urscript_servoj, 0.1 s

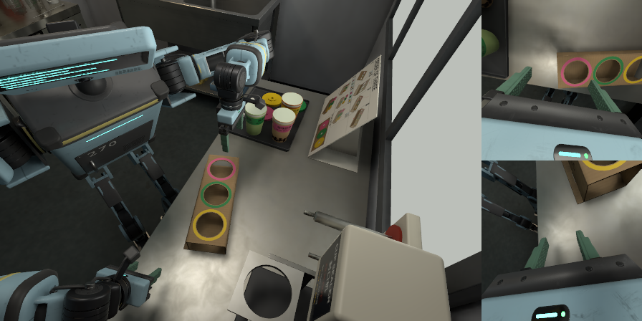R joints 127 42 -101 90 -51 75 -82, 507 -144 73, -31 49 -82, 84 54 0, 55. L joints 148 69 -93 135 -73 95 -88, 372 280 173, 8 -2 -100, 44 -90 5, 110. Torso joints 330. Base. Camera 801 -117 751, -45 46 -77, 69 73 3
servoj([2.2233, 0.7258, -1.7624, 1.5694, -0.8872, 1.3095, -1.4331]) # right
rq_move(129) # right
servoj([2.5861, 1.2023, -1.6283, 2.3497, -1.2664, 1.6652, -1.5275]) # left
rq_move(0) # left
set_torso([0.330])
set_base([0.000, 0.000, 0.0000])

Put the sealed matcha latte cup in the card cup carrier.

servoj([2.6030, 1.3087, -1.6143, 2.3636, -1.2478, 1.7372, -1.4435]) # left
set_base([0.000, 0.000, 0.0001])
